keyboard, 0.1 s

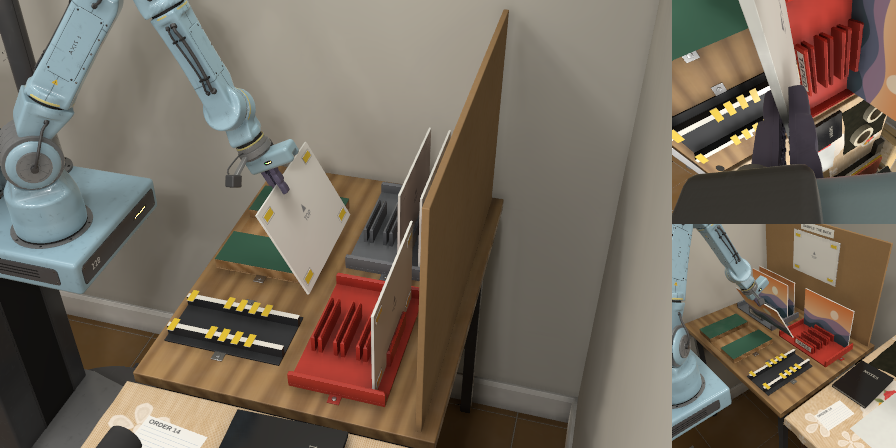R -149 945 1389, 45 88 -15, 84 -47 -27, 4. Base. Camera 1181, -2 60 80, 100 4 0

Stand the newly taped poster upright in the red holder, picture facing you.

> d8 r4 s22 i1 j3 x3
